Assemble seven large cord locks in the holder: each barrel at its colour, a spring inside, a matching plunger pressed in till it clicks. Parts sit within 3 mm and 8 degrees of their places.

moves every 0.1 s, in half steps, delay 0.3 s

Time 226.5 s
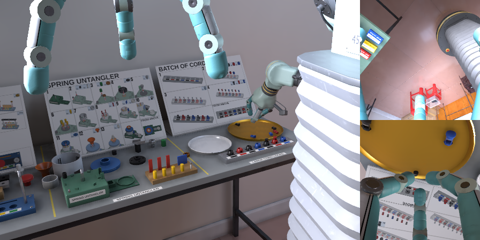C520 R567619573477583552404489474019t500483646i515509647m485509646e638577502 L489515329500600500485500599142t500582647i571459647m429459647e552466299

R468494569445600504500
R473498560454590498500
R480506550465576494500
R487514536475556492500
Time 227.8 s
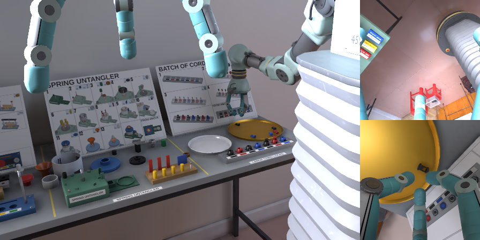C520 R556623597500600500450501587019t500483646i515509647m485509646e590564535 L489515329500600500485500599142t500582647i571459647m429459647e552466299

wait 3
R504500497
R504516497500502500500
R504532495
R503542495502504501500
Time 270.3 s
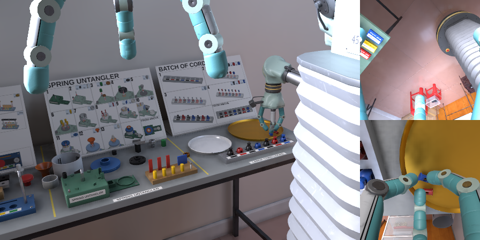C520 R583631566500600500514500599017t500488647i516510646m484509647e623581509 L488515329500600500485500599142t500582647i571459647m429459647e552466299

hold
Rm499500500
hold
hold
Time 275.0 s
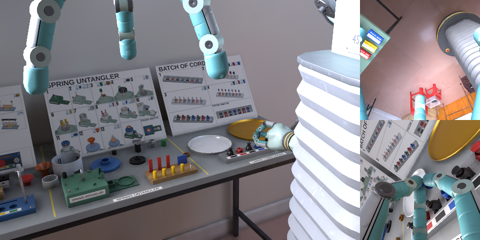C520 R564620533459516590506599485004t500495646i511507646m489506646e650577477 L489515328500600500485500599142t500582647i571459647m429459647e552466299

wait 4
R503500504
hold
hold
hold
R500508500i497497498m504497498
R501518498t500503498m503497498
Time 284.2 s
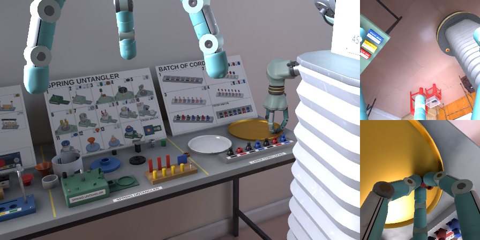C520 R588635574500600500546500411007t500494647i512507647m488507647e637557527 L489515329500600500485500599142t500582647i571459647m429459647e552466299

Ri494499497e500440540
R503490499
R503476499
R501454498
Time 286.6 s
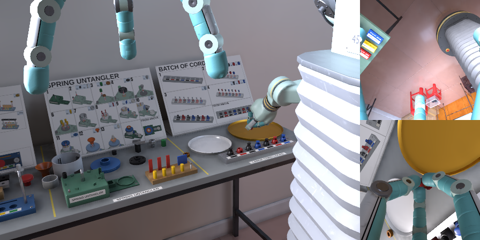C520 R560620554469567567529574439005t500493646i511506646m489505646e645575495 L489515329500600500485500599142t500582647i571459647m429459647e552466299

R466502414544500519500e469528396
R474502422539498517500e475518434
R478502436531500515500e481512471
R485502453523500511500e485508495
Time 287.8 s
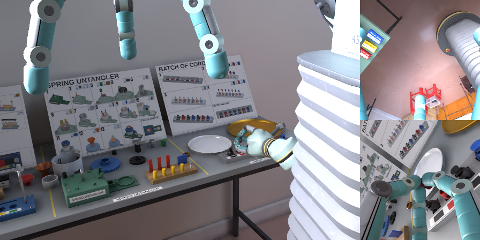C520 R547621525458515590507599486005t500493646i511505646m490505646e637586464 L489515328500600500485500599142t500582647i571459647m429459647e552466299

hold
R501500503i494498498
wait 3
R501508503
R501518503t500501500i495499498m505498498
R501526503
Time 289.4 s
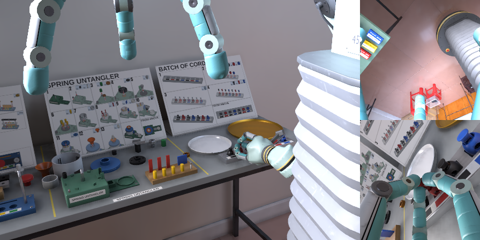C520 R547627525458516590507599486006t500492647i511506646m489505647e634587465 L489515328500600500485500599142t500582647i571459647m429459647e552466299

hold
hold
Ri498500499m502499499
Rt500499500i500499500m500499500
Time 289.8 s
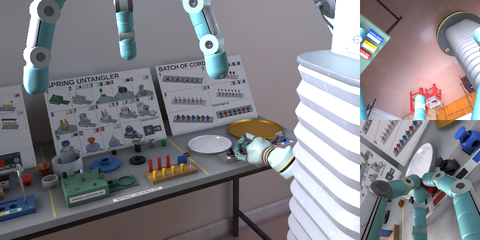C520 R547628525458516590507599486006t500492646i511506646m489505646e634588465 L489515328500600500485500599142t500582647i571459647m429459647e552466299

Rt500498500i501501500m499501500
Rt500497500i502502500m498502500
Rt500496500i503502500m497503500
Rt500493500i504503500m496503500
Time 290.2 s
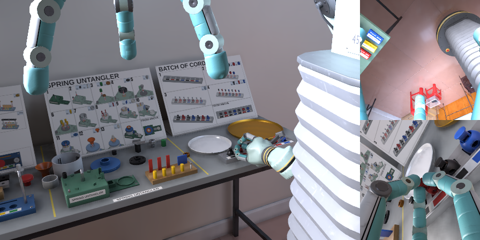C520 R547628525458516590507599486007t500492646i512506647m489505647e634588465 L489515328500600500485500599142t500582647i571459647m429459647e552466299

Ri502501500m498501500
hold
R504490497
R507476490
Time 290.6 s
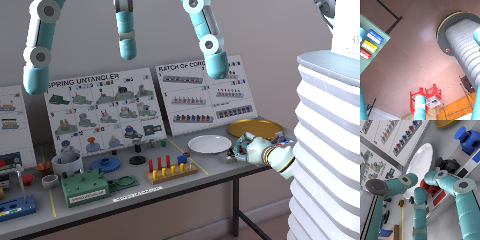C520 R547628525458516590507599486015t500487646i515508647m486508647e634588465 L489515328500600500485500599142t500582647i571459647m429459647e552466299

R510460485499502502500e517492493
R509448487496502503500e522490506
R504452493490502506500e518490513
R498470499481504511500
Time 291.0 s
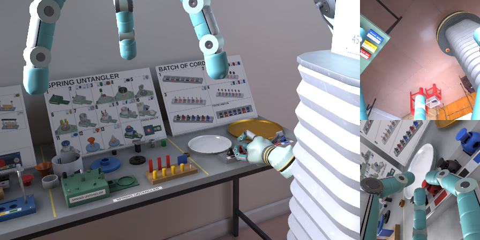C520 R547626525458516590507599486018t500483646i515508647m485508647e635587464 L489515328500600500485500599142t500582647i571459647m429459647e552466299

R495486502469508518500
R494494504456512525500
R492494503446516533500e493504496
R489492504434524539500e486508502
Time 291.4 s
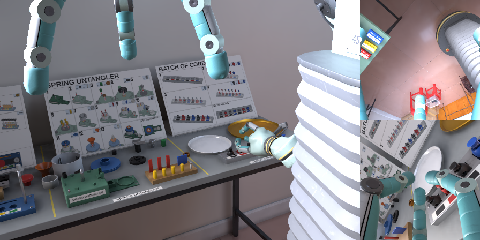C520 R548619523459519589503598481018t500483646i515508647m485508647e638585465 L489515328500600500485500599142t500582647i571459647m429459647e552466299

R487492505429532541500e473514509
R487494505424538541500e461520512
R485496504426542537500e446526514
R485496504425548534500e431532513
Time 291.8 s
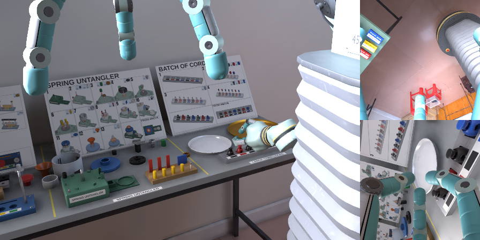C520 R547619523462539584483586453018t500483646i515508647m485508647e638586464 L489515328500600500485500599142t500582647i571459647m429459647e552466299

R485496504428552529500m500501500e414534507
R485494504430556525500e388538483
R484494505433560523500e353538459
R485496504434566517500e322532446
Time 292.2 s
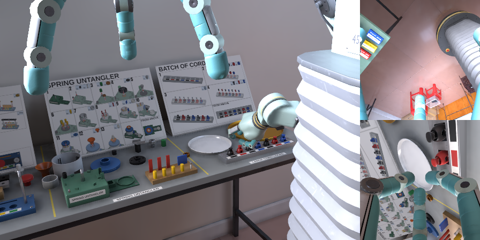C520 R544619523468562571455556431018t500483646i515508647m485508647e630590466 L489515328500600500485500599142t500582647i571459647m429459647e552466299

R486498502437568511500e316518467
R485498504439572506500e311502485
R486496506444572501500e293482485
R488496507448570497500e283460484
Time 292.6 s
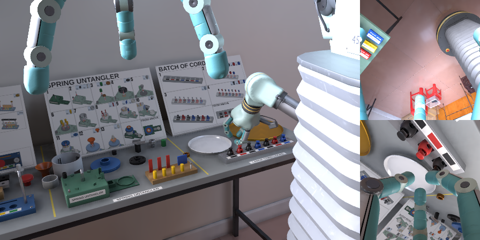C520 R542619524479586546421513440019t500483646i515508647m485509647e607596461 L489515328500600500485500599142t500582647i571459647m429459647e552466299

R489498504454562493500e298444490
R490500502462552490500e335438501
R493500501471540490500e378444507
R497500501482528491500
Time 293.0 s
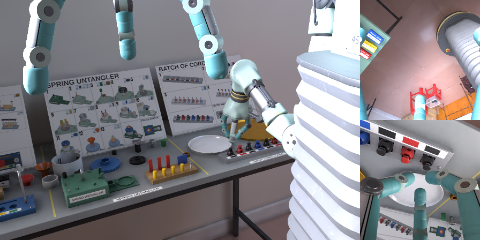C520 R539619524491598520402495478019t500483646i515508647m485509647e573594457 L489515328500600500485500599142t500582647i571459647m429459647e552466299

R500498500489516495500
hold
hold
hold
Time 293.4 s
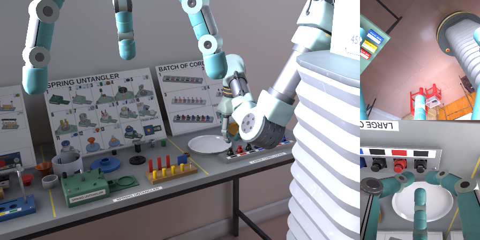C520 R538619524498600503400498504019t500483646i515508647m485509647e548584458 L488515328500600500485500599142t500582647i571459647m429459647e552466299

hold
Rt500504500i495498500m504497500
hold
Rt500504500i495498500m504497500
Rt500504501i496498500m504497500
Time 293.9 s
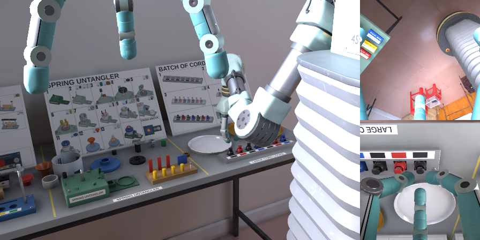C520 R538619523500600500400500509019t500483646i515508647m485509647e546583458 L489515328500600500485500599142t500582647i571459647m429459647e552466299

Rt500501500i497498499m503498499
Rt500505498i492495496m508496496
Rt500503499i497498499m503499499
Rt500506498i494497497m506497497
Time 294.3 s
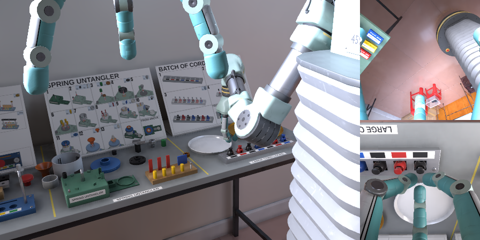C520 R538619523500600500400500509008t500488647i510506647m489506647e547583458 L489515328500600500485500599142t500582647i571459647m429459647e552466299

Rt500508496i490495494m510494494
Rt500499501i502501501m499501501
hold
Ri502501501
hold
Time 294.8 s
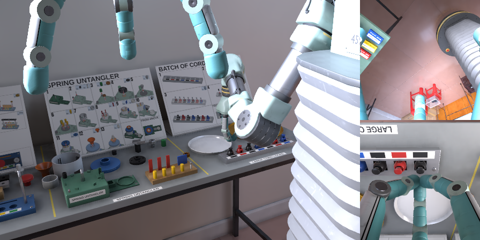C520 R538619523500600500400500509001t500491646i507504646m493504646e547583459 L489515328500600500485500599142t500582647i571459647m429459647e552466299

hold
R502514501
R503528499501500498500
R503536499
R503530499
R500520500
R500514500
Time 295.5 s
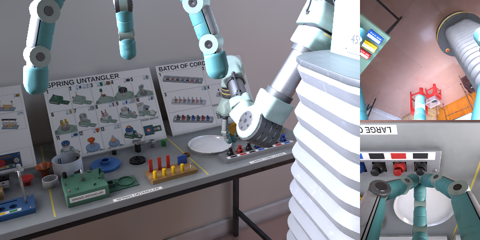C520 R538621523500600500400500509003t500490647i508505646m492504646e549585458 L488515328500600500485500599142t500582647i571459647m429459647e552466299

R500512500
R502514501
R504516500
R504520502
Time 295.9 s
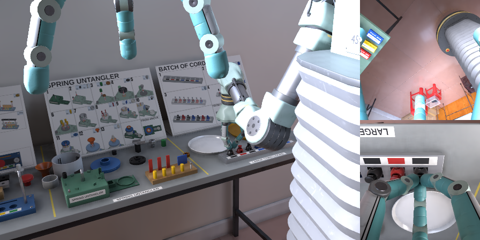C520 R537626523501600500400501509003t500490647i508504646m492504646e553587458 L489515328500600500485500599142t500582647i571459647m429459647e552466299

R504518502i501501502
R504516502
R504504502m499501501
R505492503
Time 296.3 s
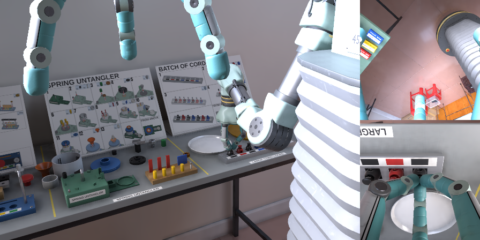C520 R537627523500600501400500509002t500490647i508504645m492504646e554588458 L489515328500600500485500599142t500582647i571459647m429459647e552466299

R508474506
R515456510t500501500e455476500
R527454513e450474507
R539466517i500500499e458478513
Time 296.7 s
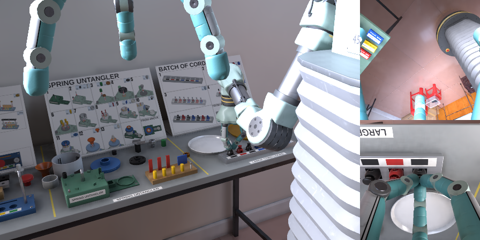C520 R537626523500600500400500509003t500490647i508504646m492505646e554587458 L489515328500600500485500599142t500582647i571459647m429459647e552466299

R544482519e474486516
R538492519e482488514
R525496512t500499500
hold
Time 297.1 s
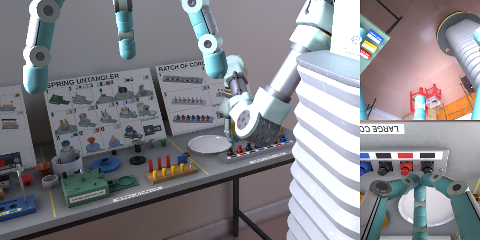C520 R541620525500600500400500509003t500491647i509505647m491505647e546584459 L488515328500600500485500599142t500582647i571459647m429459647e552466299

hold
hold
hold
hold
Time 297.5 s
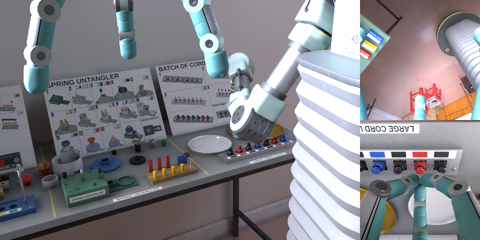C520 R546619528500600500400500509004t500490647i509505646m491505647e544582461 L489515328500600500485500599142t500582647i571459647m429459647e552466299

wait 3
R501512498
R502526496499500502500
R504534497
R503530499
R502520501
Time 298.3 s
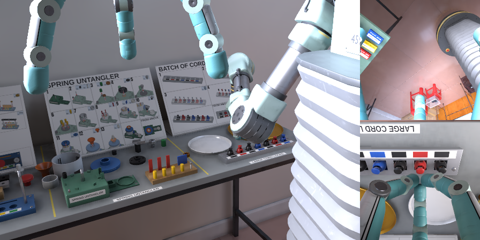C520 R546620528501600500400501509004t500490647i509505646m491505647e544582461 L489515328500600500485500599142t500582647i571459647m429459647e552466299

R502512501
R502510501
R503514499
R503516499
